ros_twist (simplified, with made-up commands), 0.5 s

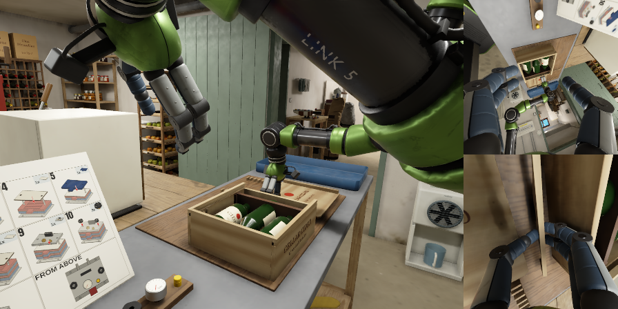R 439 -415 40, 18 41 -89, 48 75 45, 3, tips 0 -10 145, 12 10 146, -12 9 146. L 615 116 371, -3 -60 -80, 76 -53 38, 70, tips 0 44 145, 12 -43 147, -12 -43 147. Base. Camera 509 452 408, 7 -97 -23, -100 -7 2

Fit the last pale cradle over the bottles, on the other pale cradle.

right_twist: {linear: {x: -0.008, y: -0.021, z: 0.151}, angular: {x: 0.12, y: -0.05, z: -0.07}}
right_gripper: {position: 0.000}
right_thumb: {thumb_x: 0.000, thumb_y: 0.000, thumb_z: 0.000}
right_index: {index_x: 0.000, index_y: -0.002, index_z: -0.001}
right_middle: {middle_x: 0.000, middle_y: 0.000, middle_z: 0.000}
left_twist: {linear: {x: 0.000, y: 0.000, z: 0.000}, angular: {x: 0.00, y: 0.00, z: 0.00}}
left_gripper: {position: 0.070}
left_thumb: {thumb_x: 0.000, thumb_y: 0.000, thumb_z: 0.000}
left_index: {index_x: 0.000, index_y: 0.000, index_z: 0.000}
left_middle: {middle_x: 0.000, middle_y: 0.000, middle_z: 0.000}
cmd_vel: {linear: {x: 0.000, y: 0.000}, angular: {z: 0.000}}
